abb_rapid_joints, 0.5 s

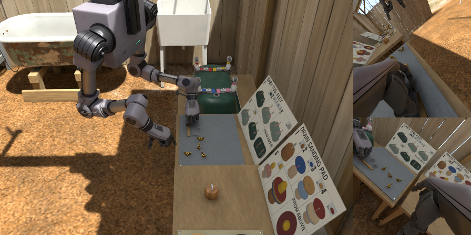R joints -23 -5 138 15 -83 -31, 316 -205 168, 1 0 -100, 86 50 0, 71, tips 16 -12 123, 26 105 125, 5 44 75, -11 40 66, -27 38 60. L joints -20 2 109 37 -75 -72, 287 180 6, 0 -1 -100, -38 92 -1, 11, tips 16 -26 108, 22 -61 110, 5 -43 74, -11 -40 66, -27 -38 59. Torso joints 589. Base. Camera 816 -1121 1111, -34 72 -60, 91 40 -3
T_ROB_R: MoveAbsJ [-22.7,-5.1,138.0,14.9,-83.4,-31.2], vmax, fine, tool0;
T_ROB_R: g_MoveTo 70.9;
T_ROB_R: Set_thumb [15.5,-11.7,123.1];
T_ROB_R: Set_index [25.9,105.0,124.6];
T_ROB_R: Set_middle [5.0,43.5,74.6];
T_ROB_R: Set_ring [-11.3,39.8,65.7];
T_ROB_R: Set_little [-27.1,37.9,59.6];
T_ROB_L: MoveAbsJ [-19.8,1.8,108.9,36.9,-75.5,-71.8], vmax, fine, tool0;
T_ROB_L: g_MoveTo 11.1;
T_ROB_L: Set_thumb [15.6,-26.3,108.1];
T_ROB_L: Set_index [22.2,-61.2,109.7];
T_ROB_L: Set_middle [5.0,-43.5,74.0];
T_ROB_L: Set_ring [-11.3,-40.0,65.7];
T_ROB_L: Set_little [-27.0,-37.6,59.3];
Set_torso [589.4];
Set_base [0.0,0.0,0.0];

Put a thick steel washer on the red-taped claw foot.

T_ROB_R: g_MoveTo 70.7;
T_ROB_R: Set_thumb [15.6,-11.8,123.1];
T_ROB_R: Set_index [26.2,105.2,124.5];
T_ROB_R: Set_middle [5.0,43.5,74.5];
T_ROB_R: Set_ring [-11.5,39.9,65.4];
T_ROB_R: Set_little [-27.4,37.9,58.8];
T_ROB_L: MoveAbsJ [-19.8,1.9,108.8,37.0,-75.4,-71.8], vmax, fine, tool0;
T_ROB_L: g_MoveTo 0.0;
T_ROB_L: Set_thumb [16.4,-32.3,107.1];
T_ROB_L: Set_index [22.2,-56.1,107.4];
T_ROB_L: Set_middle [5.0,-43.5,68.7];
T_ROB_L: Set_ring [-11.4,-40.1,60.4];
T_ROB_L: Set_little [-27.1,-37.6,55.1];
Set_base [0.0,0.1,0.0];
